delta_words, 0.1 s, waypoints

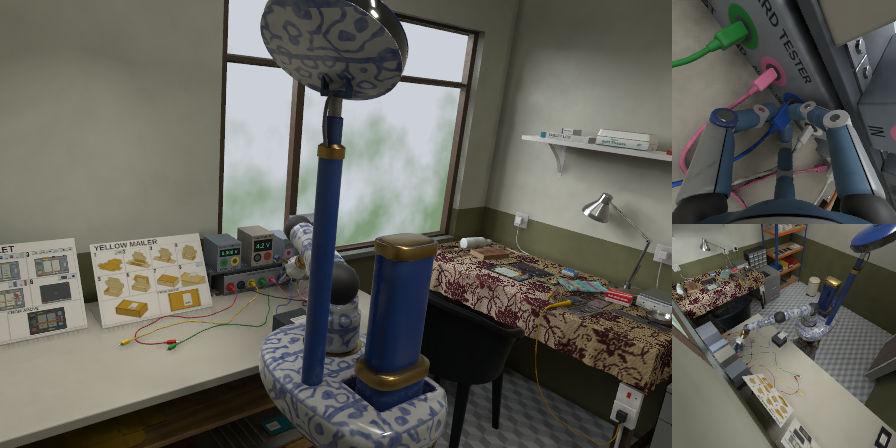R -149 778 1949, -47 70 54, 50 -29 81, 15, tips 0 -17 145, 11 7 144, -13 10 144. Base. Camera 818, 2 26 97, 100 -9 0

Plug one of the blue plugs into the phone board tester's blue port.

R left 1 up 1 away 3 tipaway 0 close 15t500518491i481489486m521486486 B500500500
